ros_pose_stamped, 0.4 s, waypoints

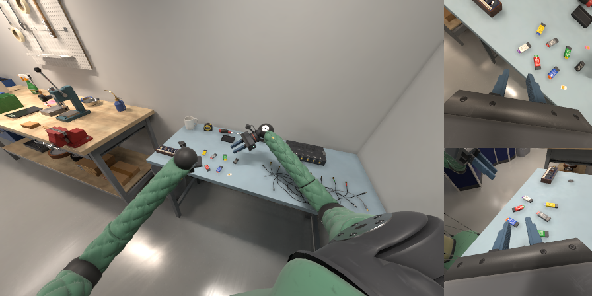R 727 -386 129, 19 86 -48, 98 -16 11, 31. L 697 -125 127, 58 -17 -80, -25 -97 3, 36. Camera 140 -41 682, 71 -32 -63, -42 -91 0
right_pose: {position: {x: 0.7274, y: -0.3861, z: 0.1287}, orientation: {x: -0.636, y: -0.579, z: -0.418, w: 0.293}}
right_gripper: {position: 0.0313}
left_pose: {position: {x: 0.6970, y: -0.1247, z: 0.1267}, orientation: {x: 0.941, y: -0.117, z: 0.313, w: 0.052}}
left_gripper: {position: 0.0365}

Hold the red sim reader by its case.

right_pose: {position: {x: 0.7827, y: -0.2872, z: 0.0592}, orientation: {x: -0.526, y: -0.721, z: -0.269, w: 0.361}}
left_pose: {position: {x: 0.7414, y: -0.2248, z: 0.0514}, orientation: {x: 0.908, y: 0.022, z: 0.417, w: -0.011}}
